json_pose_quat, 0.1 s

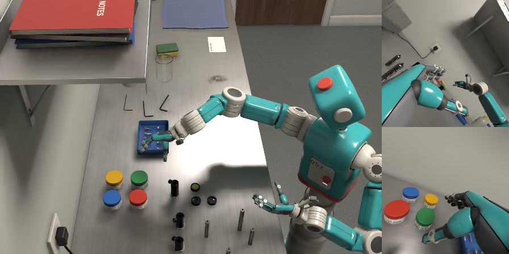R 473 -390 124, 53 4 -85, 42 -88 22, 63, tips 10 -8 81, 14 69 82, 3 70 83, -8 70 80, -18 68 68. L 354 -47 139, -16 -91 39, -98 17 -1, 63, tips 10 8 81, 14 -70 82, 3 -70 82, -8 -70 81, -19 -68 68. Camera 1072 306 1114, -54 -49 -69, -68 73 1
{"right": {"position": [0.473, -0.390, 0.124], "rotation": [0.046, 0.931, 0.237, 0.274], "gripper": 0.063, "thumb": [0.010, -0.008, 0.081], "index": [0.014, 0.069, 0.082], "middle": [0.003, 0.070, 0.083], "ring": [-0.008, 0.070, 0.080], "little": [-0.018, 0.068, 0.068]}, "left": {"position": [0.354, -0.047, 0.139], "rotation": [0.637, 0.353, -0.426, 0.537], "gripper": 0.063, "thumb": [0.010, 0.008, 0.081], "index": [0.014, -0.070, 0.082], "middle": [0.003, -0.070, 0.082], "ring": [-0.008, -0.070, 0.081], "little": [-0.019, -0.068, 0.068]}}

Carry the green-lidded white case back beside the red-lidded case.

{"right": {"position": [0.456, -0.380, 0.139], "rotation": [0.046, 0.931, 0.238, 0.273], "ring": [-0.008, 0.069, 0.081], "little": [-0.018, 0.069, 0.068]}, "left": {"position": [0.355, -0.047, 0.139], "rotation": [0.636, 0.353, -0.426, 0.537], "index": [0.013, -0.070, 0.081], "middle": [0.002, -0.071, 0.082]}}
